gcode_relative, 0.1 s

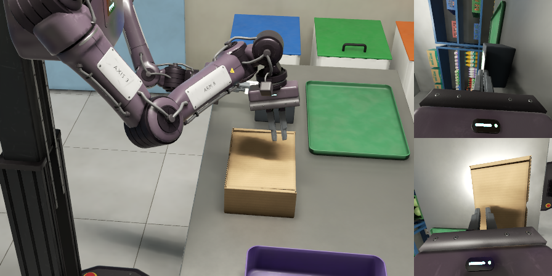R 500 -2 148, 18 -17 -97, -98 0 -19, 12. L 406 342 77, 100 -2 -5, -5 0 -100, 0. Base. Camera 456 -1210 944, -8 83 -56, 99 10 0

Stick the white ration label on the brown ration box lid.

T1 G91 G1 X0.5 Y0.0 Z-0.3
T2 G91 G1 X-5.8 Y0.5 Z6.9
